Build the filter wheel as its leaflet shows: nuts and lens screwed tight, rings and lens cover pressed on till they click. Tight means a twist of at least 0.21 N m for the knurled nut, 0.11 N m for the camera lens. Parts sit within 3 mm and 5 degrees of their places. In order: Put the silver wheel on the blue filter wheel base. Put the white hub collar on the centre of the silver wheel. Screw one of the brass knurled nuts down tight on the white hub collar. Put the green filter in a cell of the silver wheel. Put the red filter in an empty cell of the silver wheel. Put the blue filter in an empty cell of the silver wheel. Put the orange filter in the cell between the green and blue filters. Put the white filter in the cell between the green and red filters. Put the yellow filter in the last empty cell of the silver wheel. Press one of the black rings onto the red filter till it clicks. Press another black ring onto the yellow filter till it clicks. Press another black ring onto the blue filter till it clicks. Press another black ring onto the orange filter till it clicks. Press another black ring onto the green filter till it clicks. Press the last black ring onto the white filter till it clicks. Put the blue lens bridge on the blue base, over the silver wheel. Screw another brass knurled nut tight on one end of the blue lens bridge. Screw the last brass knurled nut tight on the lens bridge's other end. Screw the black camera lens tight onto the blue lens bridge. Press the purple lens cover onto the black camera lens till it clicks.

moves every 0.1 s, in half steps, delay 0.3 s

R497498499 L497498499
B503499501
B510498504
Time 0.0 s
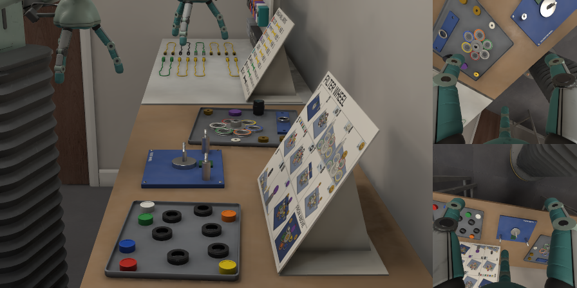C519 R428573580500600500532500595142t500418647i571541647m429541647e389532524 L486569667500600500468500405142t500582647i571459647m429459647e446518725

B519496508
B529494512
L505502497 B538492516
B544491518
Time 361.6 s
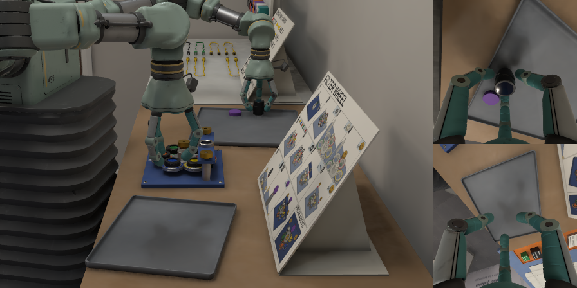C519 R478602530500600500554500416046t500469646i527516647m473515646e419537492 L534633722500600500582500443038t500527646i524486646m477487647e468554738

Lt500499500i499501500
Lt500495498i493504497m508504496
Lt500490496i488508494m514508493
Lt500491496i489507495m513507494
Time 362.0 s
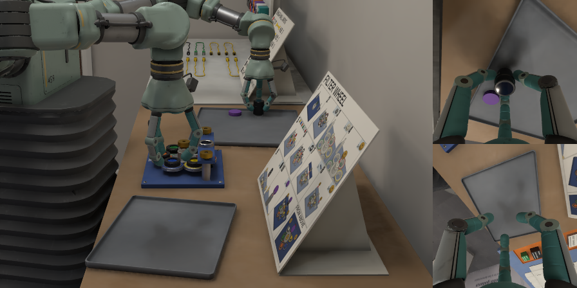C519 R478602530500600500554500416046t500469646i527516647m473515646e419537492 L534633722500600500582500443034t500525647i522487647m479488647e468554738

Li489506495
Lm511506495
Lm511507495
hold
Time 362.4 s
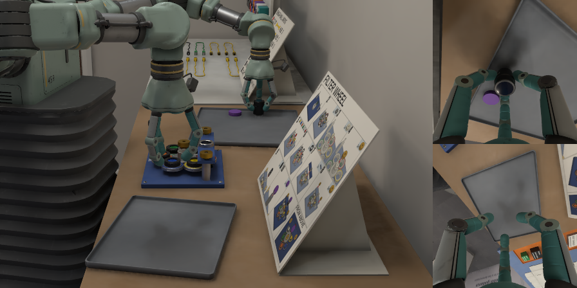C519 R478602530500600500554500416046t500469646i527516647m473515646e419537492 L534633722500600500582500443032t500524646i521488646m480488646e468554738

L497490499
L497480499
L496472491500494500500
L492470475500486500500
L489474450500472500500
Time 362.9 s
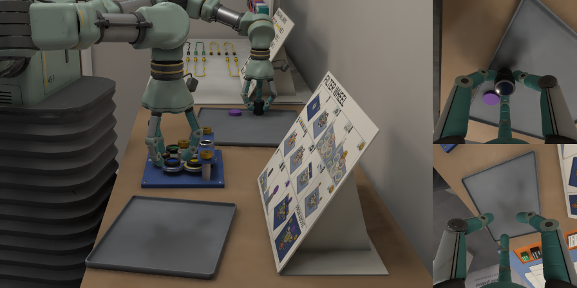C519 R478602530500600500554500416046t500469646i527516647m473515646e419537492 L534633722500600500582500443032t500524646i521488646m480489646e467554738

L486480427500458500500t500490496i487507494m513507494
L482484404500444500500t500489495i486507493m514508493
L480488390500434500500t500488495i484508493m516509492
L477492380500430500500
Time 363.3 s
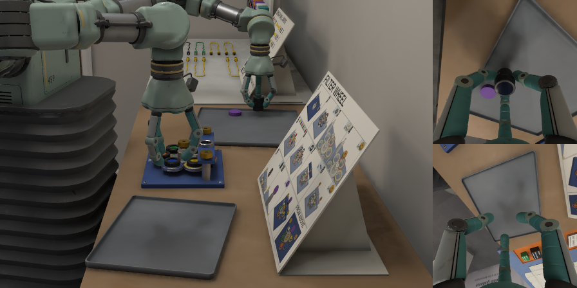C519 R478602530500600500554500416046t500469646i527516647m473515646e419537492 L533629717500600500587500451032t500524646i521488646m480489646e468552737

L476496378500428500500i485509493
L475496376500426500500
L473496377498426501500
L473496377498426501500
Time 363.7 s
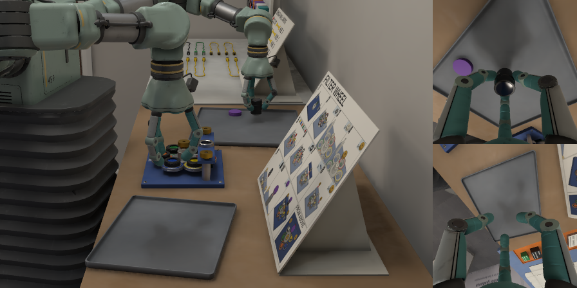C519 R478602530500600500554500416046t500469646i527516647m473515646e419537492 L530628699500600500599500485031t500524646i521488646m480489646e471551733

L473496377498426501500
L472498378500424500500
L472498378500424500500
L471496381500426500500
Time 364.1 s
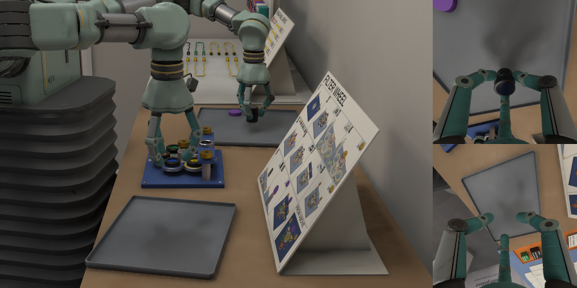C519 R478602530500600500554500416046t500469646i527516647m473515646e419537492 L526627679500600500596500527031t500524646i521488646m480489646e477551725

L468494380498426501500
L467486383498426501500
L465472383500428500500
L463460387500428500500
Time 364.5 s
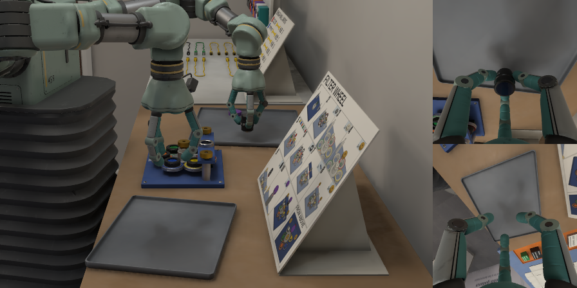C519 R478602530500600500554500416046t500469646i527516647m473515646e419537492 L522628659500600500577500564031t500524646i521488646m480489646e483552714

L459452389500430500500
L456450392500430500500
L453452394500432500500
L447454397498442501500e513480413
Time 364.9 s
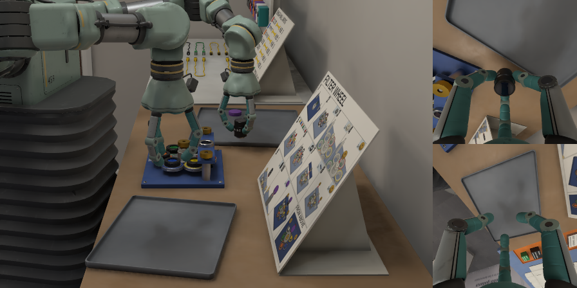C519 R478602530500600500554500416046t500469646i527516647m473515646e419537492 L515622637500600500540500592031t500524646i521488646m480489646e487551701

L442460399498460501500
L438466410
L437474426
L443480448500498500500
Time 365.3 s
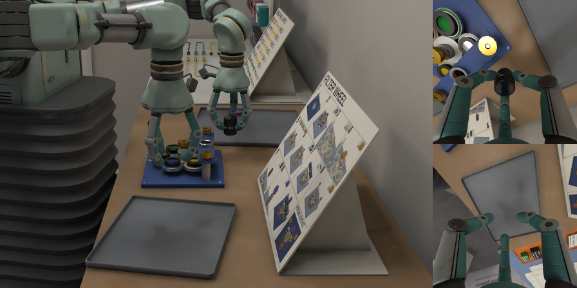C519 R478603530500600500554500416046t500469646i527516647m473515646e419537492 L507615619500600500507500600031t500524646i521488646m480489646e489547687

L452486466
L466492481
L480496492
hold
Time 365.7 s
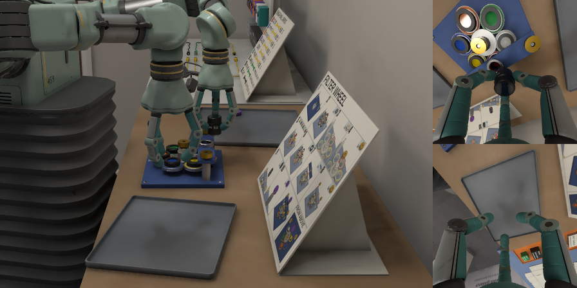C519 R478603529500600500554500416046t500469646i527516647m473515646e419537492 L498612609500600500503500600031t500524646i521488646m480489646e490545678

hold
hold
hold
hold
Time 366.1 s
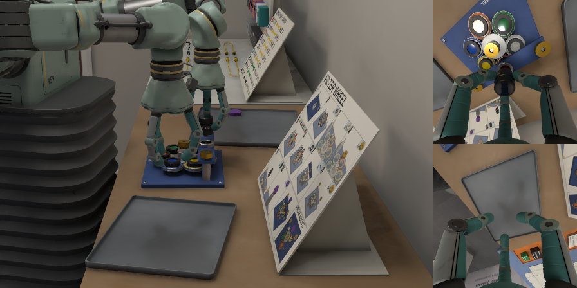C519 R478602530500600500554500416046t500469646i527516647m473515646e419537492 L495612607500600500503500600031t500524646i521488646m480489646e490545677

hold
L498498505
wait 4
L499498503
L499502503499500498500
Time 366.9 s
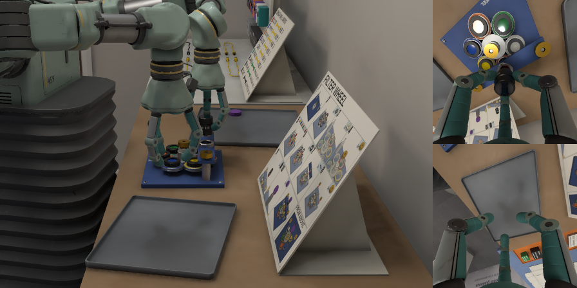C519 R478602530500600500554500416046t500469646i527516647m473515646e419537492 L495612608500600500503500600031t500524646i521488646m480489646e490545678

L499508503
L499510503
L499512503
L499510503
L497510504
L497510504
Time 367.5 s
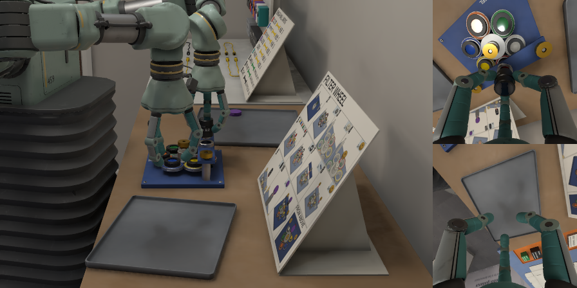C519 R478602530500600500554500416046t500469646i527516647m473515646e419537492 L495614608500600500503500600031t500524646i521488646m480489646e490547678

L497510504
L499510503
L498508501i484508492m516510492
hold
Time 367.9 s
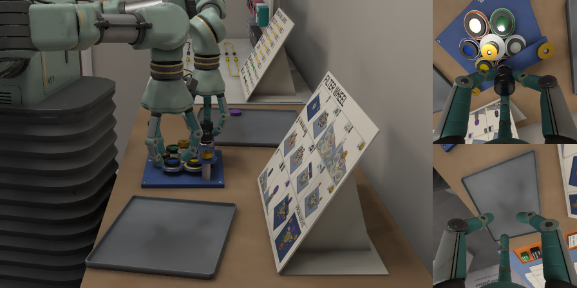C519 R478602530500600500554500416046t500469646i527516647m473515646e419537492 L495616608500600500503500600031t500524646i521488646m480489646e490548678

L499498503
L499496503
hold
hold
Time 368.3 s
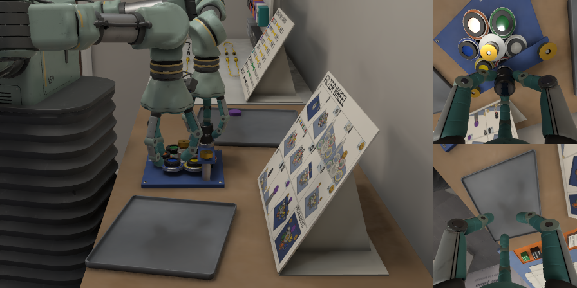C519 R478603530500600500554500416046t500469646i527516647m473515646e419537492 L495617608500600500503500600031t500524646i521488646m480489646e490549678

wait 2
L499498503500546500500t500487495i483509492m517510491
L498498501500594500500i482510492m518511491
L498498501500632500500i482510491
L498498501500644500500
L498498501500648500500
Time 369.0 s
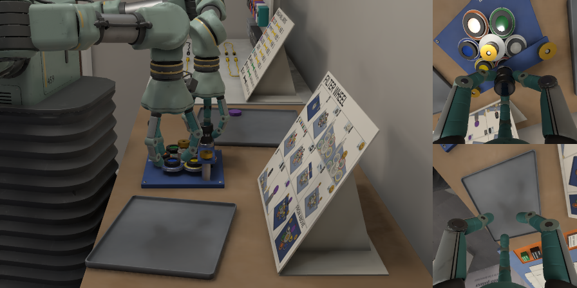C519 R478602530500600500554500416046t500469646i527516647m473515646e419537492 L495617608500600500523500597031t500523646i520487646m480489646e490548677

L498498501500650500500
L498498501500650500500
L498498501500650500500
L499498503498650501500
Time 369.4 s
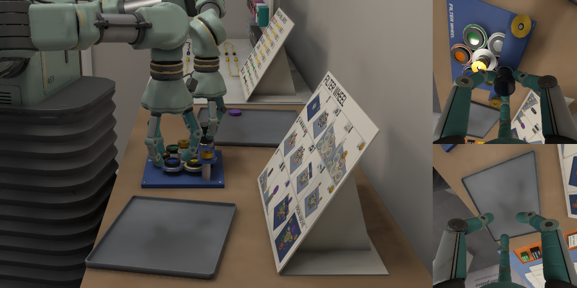C519 R478602530500600500554500416046t500469646i527516647m473515646e419537492 L495617608500600500588500548031t500524646i520487646m480489646e489544677

L497498504498650501500
L497498504498648501500
L496498502499648498500i483511491m519510490
L496498502499648498500
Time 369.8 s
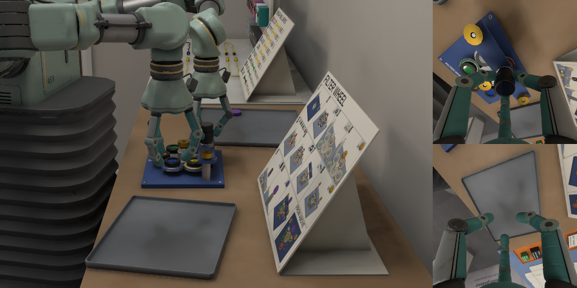C519 R478602530500600500554500416046t500469646i527516647m473515646e419537492 L495617608500600500597500476031t500523646i520487646m480489646e489541676

L496498502499650498500
L497498504500650500500
L499498503500650500500
L499498503500650500500
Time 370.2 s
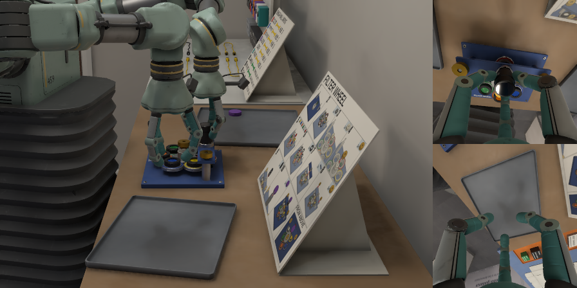C519 R478603530500600500554500416046t500469646i527516647m473515646e419537492 L495617608500600500546500411031t500523646i520487646m480489646e488539676

L499498503500650500500
L499498503500650500500
L499498503500648500500
L499498503500648500500
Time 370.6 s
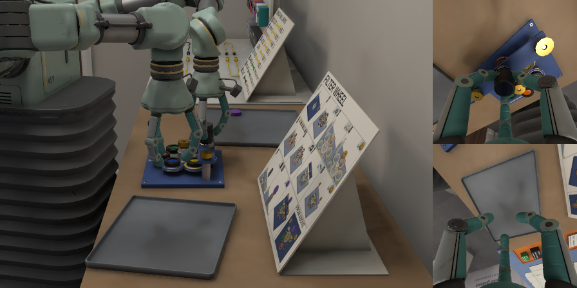C519 R478602530500600500554500416046t500469646i527516647m473515646e419537492 L495617608500600500463500407031t500523646i520487646m480489646e488537675

L499498503500648500500
L499498503500650500500
L499498503499650498500
L499498503499650498500
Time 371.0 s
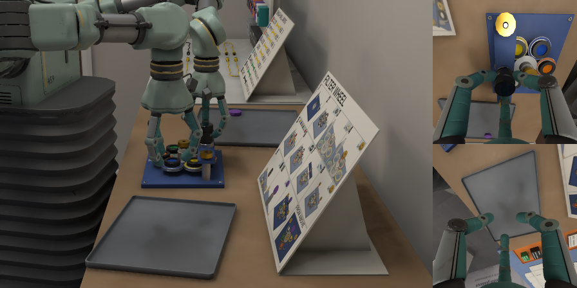C519 R478602530500600500554500416046t500469646i527516647m473515646e419537492 L495617608500600500406500466031t500523646i520488646m480489646e487536675

L498498501500642500500
L498498501500602500500
L498498501500556500500
hold
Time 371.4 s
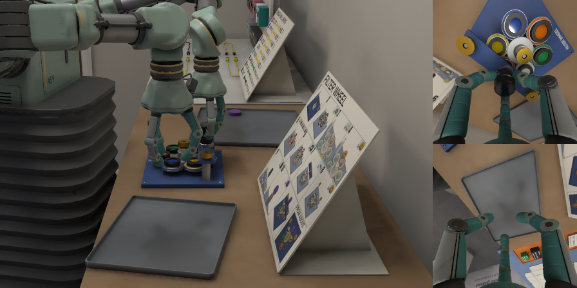C519 R478602530500600500554500416046t500469646i527516647m473515646e419537492 L495617608500600500418500557031t500523646i520488646m480489646e487534674

hold
hold
Lt500486494i483511491m520509490
Lt500493497i491506496m510505496
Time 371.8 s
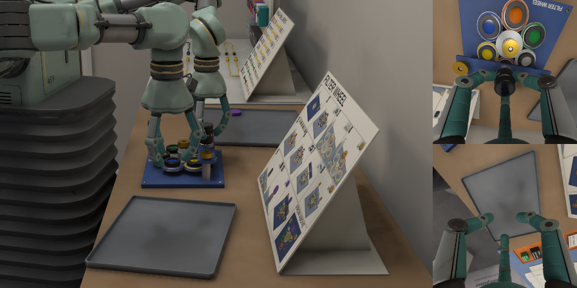C519 R478602530500600500554500416046t500469646i527516647m473515646e419537492 L495617608500600500435500576031t500524646i520488646m480489646e487534674

L499498503500498500500t500500501i499500500m500501500
L499500503500474500500t500502500i501499500m499500500
L497500504500432500500t500502500i502498500m498499500
L496500502500392500500t500503500i503498500m497498500
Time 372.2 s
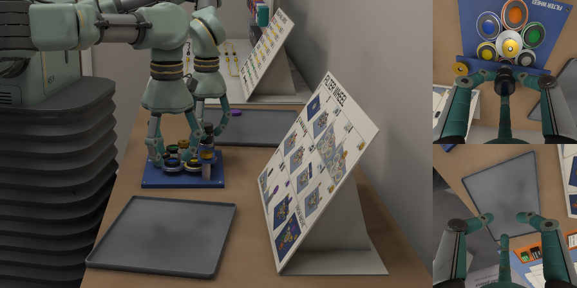C519 R478602530500600500554500416046t500469646i527516647m473515646e419537492 L495617608500600500434500575032t500524646i521488646m479489646e487534674

L496498502500368500500t500503500m497498500
L496498502500360500500
L497498504499358498500m497498500
L499498503499358498500t500501500i501500500
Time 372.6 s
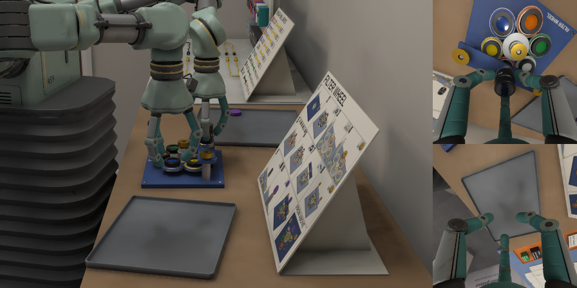C519 R478603530500600500554500416046t500469646i527516647m473515646e419537492 L495617608500600500407500536039t500528647i524486646m476487647e487535674

L499496503499358498500t500501500i501500500
L499496503498356501500
L499498503498356501500t500501500i501499500e502506499
L497498504500356500500
